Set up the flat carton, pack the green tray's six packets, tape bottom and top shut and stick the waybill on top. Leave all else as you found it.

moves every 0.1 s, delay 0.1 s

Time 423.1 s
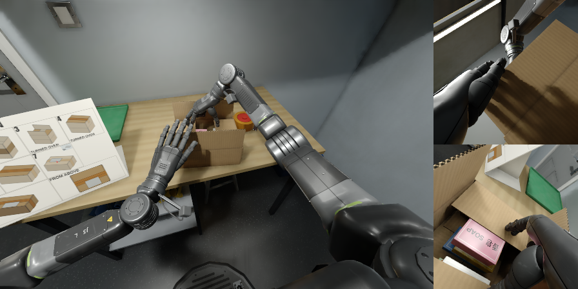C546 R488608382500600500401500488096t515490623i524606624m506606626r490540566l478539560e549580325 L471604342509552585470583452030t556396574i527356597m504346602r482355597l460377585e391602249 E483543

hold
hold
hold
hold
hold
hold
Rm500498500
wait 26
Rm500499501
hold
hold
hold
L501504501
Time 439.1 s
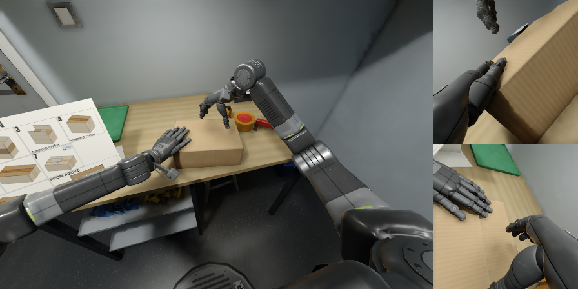C546 R502596377497600498420498559095t515493625i521602625m504604626r487603621l472601604e571589319 L463625357515590542471545415030t556396575i527356597m504346602r482355598l460377585e388581266 E483543

R537508525498521505500t500503500i500494500r500494500l500497502 Lt501502502m500500498
R537507526498521505500m500495500 Lt501502502m500502500
R537508525498521505500i500495500m500495500r500494500l500497501 Lt501501502m500499497
R536507525498520505500i500496500m499495500l500496502 Lm499498497
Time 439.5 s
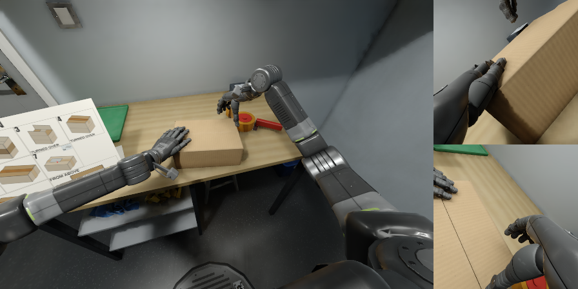C546 R516599387489599497440496580086t515495624i521596625m505598625r488597621l472597606e578590316 L463625357515590541471544415030t556396575i527356596m505346599r483355597l460377585e388581266 E483543

R536508524498520506500t500507500i500495500m499495500r500494500l500495502 Lm499501502r499502503
R537508525498521505500t499500500i500495500m500495500r500495500 Li499502502m500499501
R536508524498521505500t499493499i500495500m500495500r500494500l500496501 Lm500500502r500503504
R536508525498521505500i500495500m500495500r500495500l500497501 Lm501499500r500502502
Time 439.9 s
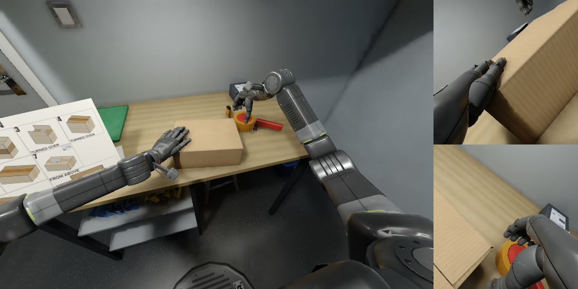C546 R530603397481598498465495594080t515496625i521590625m504592625r488590621l473591608e582591314 L463625357515590541471544415031t556396574i527356596m504345599r482354597l460377585e388581266 E483543

R536508525498520505500i500495500m500495500r500494500l500494501 Lm500502503
R535508525498520505500i500495500m500495500 Li499502503
R536507524498521505500i500495500m500495500r500495500l500495500 Lr499503503
R535507524498521505500i500495500m500495500r500495500l500496500 Lr499504504
